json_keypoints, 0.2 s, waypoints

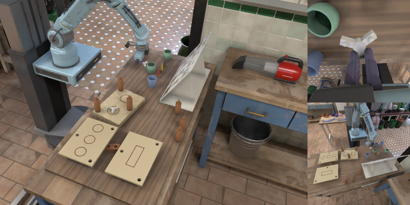R 502 130 116, 1 1 -100, 14 -99 0, 9. Base. Camera 1036 -1125 1049, -24 69 -68, 93 37 4
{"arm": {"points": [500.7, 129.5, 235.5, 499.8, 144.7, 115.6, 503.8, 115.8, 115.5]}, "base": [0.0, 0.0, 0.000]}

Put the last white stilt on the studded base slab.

{"arm": {"points": [503.1, 79.3, 230.6, 502.8, 92.9, 110.6, 504.8, 66.5, 110.5]}, "base": [0.0, -0.1, 0.000]}
